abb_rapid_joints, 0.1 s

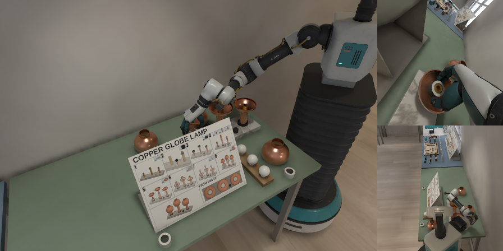R joints 12 50 91 24 -74 44, 471 -573 113, -1 -1 -100, 74 -67 0, 49, tips 16 15 124, 24 78 126, 6 78 126, -10 40 60, -22 40 54. Torso joints 340. Base. Camera 1245 -202 857, -69 -35 -64, -42 91 -5
MoveAbsJ [12.5,49.9,91.2,24.1,-74.4,44.2], vmax, fine, tool0;
g_MoveTo 48.6;
Set_thumb [15.8,14.7,124.4];
Set_index [23.9,78.3,125.7];
Set_middle [6.0,78.3,125.8];
Set_ring [-9.5,39.8,60.3];
Set_little [-21.6,39.9,54.4];
Set_torso [340.2];
Set_base [0.0,0.0,0.0];

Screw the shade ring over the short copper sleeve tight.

MoveAbsJ [7.0,59.9,90.9,47.1,-60.3,21.5], vmax, fine, tool0;
g_MoveTo 48.1;
Set_thumb [15.2,15.5,124.4];
Set_index [23.8,79.0,125.7];
Set_middle [6.0,78.9,125.8];
Set_ring [-10.0,40.7,64.2];
Set_little [-21.6,40.3,57.1];
Set_base [0.1,0.0,0.0];
